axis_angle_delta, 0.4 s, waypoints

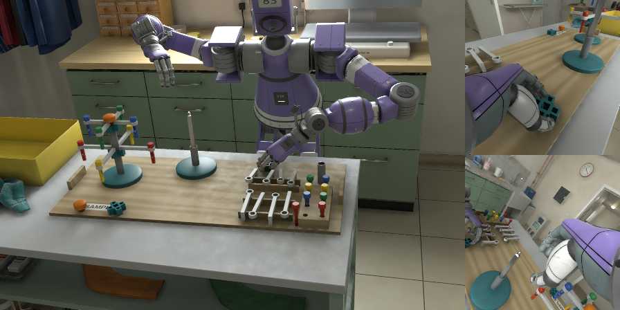R 354 -321 304, 31 21 -93, 76 53 38, 45, tips 15 17 124, 21 77 125, 4 77 125, -12 77 122. L 389 0 32, -31 -48 -82, -84 55 0, 42, tips 15 -18 125, 24 -76 126, 6 -75 126, -10 -40 66. Base. Camera 1936 300 934, -85 -23 -48, -21 97 -9

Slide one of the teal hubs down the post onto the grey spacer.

right position: 0.0 0.0 0.0; rotation: -0.99 -0.01 -0.10 0.3; gripper: 4.5; thumb: 0.0 0.0 0.0; index: 0.0 0.0 0.0; middle: 0.0 0.0 0.0; ring: 0.0 0.0 0.0
left position: 0.0 0.0 0.0; gripper: 2.3; thumb: 0.0 -0.3 -0.1; index: 0.0 0.4 -0.1; middle: 0.0 0.3 -0.1; ring: 0.0 0.0 -0.1
base: 0.0 0.0 0.0
